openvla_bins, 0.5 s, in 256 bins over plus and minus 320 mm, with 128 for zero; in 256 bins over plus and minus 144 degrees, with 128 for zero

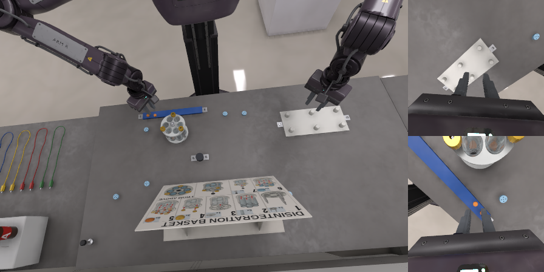R -228 -115 865, 9 39 91, -52 80 -29, 22. L 381 -110 703, 9 39 92, -74 -59 32, 30. Base. Camera 790, -9 -39 -92

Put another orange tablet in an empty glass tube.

130 134 141 128 128 128 51 128 128 128 128 128 128 69 128 128 128
